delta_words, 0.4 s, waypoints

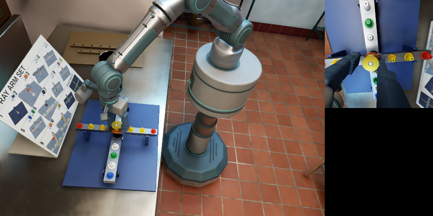R -122 772 556, 0 100 0, -92 0 40, 47. Base. Camera 1777, 7 76 64, 100 -10 0

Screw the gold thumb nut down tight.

R left 3 near 13 ccw 37 B500500500
